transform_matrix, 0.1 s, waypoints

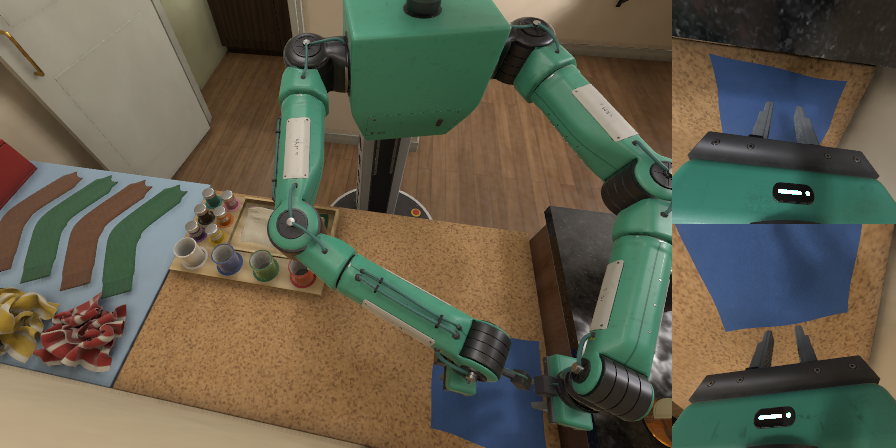R 698 -9 71, -1 0 -100, 95 -33 -1, 32. L 765 163 73, 0 1 -100, 95 -32 -1, 32. Base. Camera 775 -233 817, -53 2 -85, 8 100 -3
right matrix: 0.326 0.945 -0.010 0.698 0.945 -0.326 0.003 -0.009 0.000 -0.010 -1.000 0.071; gripper: 0.032
left matrix: 0.316 0.949 -0.004 0.765 0.949 -0.316 0.007 0.163 0.006 -0.006 -1.000 0.073; gripper: 0.032
base: 0.000 0.000 0.000

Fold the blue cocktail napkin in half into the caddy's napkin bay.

right matrix: 0.311 0.950 -0.008 0.699 0.950 -0.311 0.000 -0.007 -0.003 -0.008 -1.000 0.061
left matrix: 0.316 0.949 -0.004 0.765 0.949 -0.316 0.007 0.162 0.005 -0.006 -1.000 0.063
